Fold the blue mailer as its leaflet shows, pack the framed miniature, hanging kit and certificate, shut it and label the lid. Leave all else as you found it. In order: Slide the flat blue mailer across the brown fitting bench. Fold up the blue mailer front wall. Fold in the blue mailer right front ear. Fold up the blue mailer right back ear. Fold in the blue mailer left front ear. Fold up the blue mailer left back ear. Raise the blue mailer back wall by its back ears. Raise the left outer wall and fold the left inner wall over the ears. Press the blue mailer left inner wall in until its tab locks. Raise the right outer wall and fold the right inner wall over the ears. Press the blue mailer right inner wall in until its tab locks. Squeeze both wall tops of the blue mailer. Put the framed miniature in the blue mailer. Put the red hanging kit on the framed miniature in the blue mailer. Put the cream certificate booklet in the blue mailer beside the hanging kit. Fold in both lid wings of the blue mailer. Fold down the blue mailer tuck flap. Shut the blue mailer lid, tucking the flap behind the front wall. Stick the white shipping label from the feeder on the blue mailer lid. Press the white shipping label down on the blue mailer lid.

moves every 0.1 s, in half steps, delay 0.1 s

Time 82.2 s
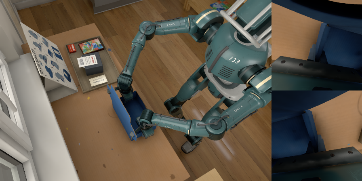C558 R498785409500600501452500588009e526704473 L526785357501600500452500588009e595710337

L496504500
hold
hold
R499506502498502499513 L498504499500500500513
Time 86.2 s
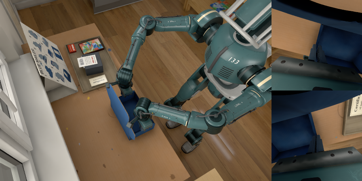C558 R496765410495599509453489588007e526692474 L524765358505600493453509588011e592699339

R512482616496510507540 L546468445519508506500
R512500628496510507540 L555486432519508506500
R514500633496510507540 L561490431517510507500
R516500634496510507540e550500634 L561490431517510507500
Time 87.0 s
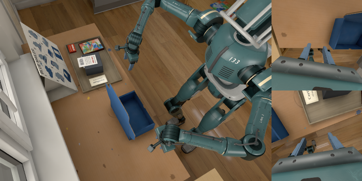C558 R501757457484599503466491594074e540688526 L544754335495598517464483592040e622696311

R512500632496510507500 L561492431517510507500
R512500632496510507500 L559492430517510507500
R513500630496510507500 L559490430518508505500
R514502633496510507500 L561490431518508505500
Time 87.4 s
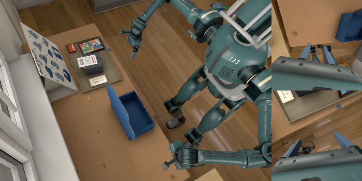C558 R505757488479598501474494596110e562695547 L558751318492595531472468591040e637697305

R514502624496510507500 L556492435515508506500
R509500580e570520522 L536496458
R503500529e522510505 L513498484504502502500
Re502502501
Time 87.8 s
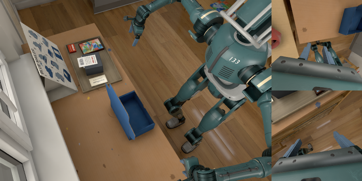C558 R508757511474597499480495598110e583701555 L568750306490591540478458588040e646699303

hold
hold
hold
hold
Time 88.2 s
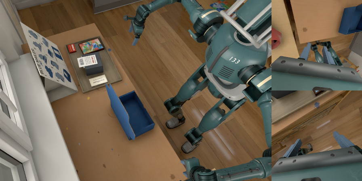C558 R508757512474597500480495598110e583701555 L569749306490591541479458588040e647699303

R499502497
hold
R498500499
hold
hold
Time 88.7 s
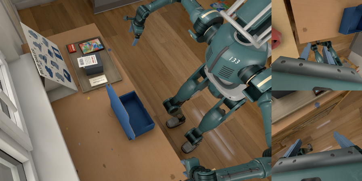C558 R507757512474597500480495598110e583701555 L569749306490591541479458588040e647699303

B501499501
B502496503
B503491505
B505486508
L499500502 B507481511
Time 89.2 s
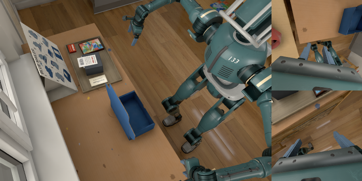C558 R506757511474597500480495598110e581701556 L569750306489591541478458588040e646699304

B508476514
B510473516
B511469518
B512467520
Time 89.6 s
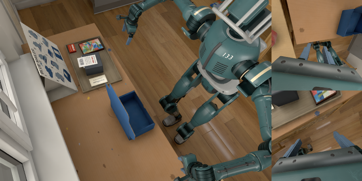C558 R495757513474597499476495597110e568701560 L566750310488591541475458587040e644699311

B513465522
B514463523
B514462523
B515461523
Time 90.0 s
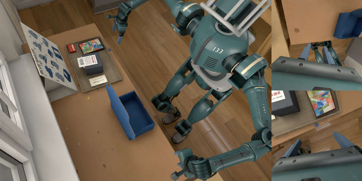C558 R479757514475597497470495595110e549701565 L562750316485591540469458585040e640699322

B514462522
B514463522
B513465521
B513467520
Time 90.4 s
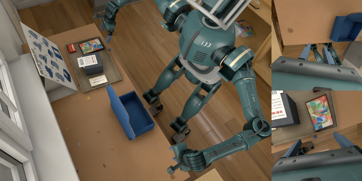C558 R463757514475597496464495593110e528701570 L557750321483591539464458583040e634699333

B511469518
B510472517
B508476515
B507481512
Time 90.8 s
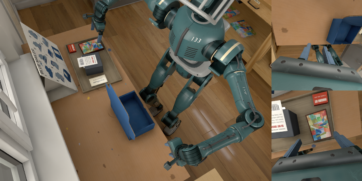C558 R446757513475597494458495591110e510701573 L553750327481591538459458581040e629699342

B506485509
B504490506
B502495503
hold
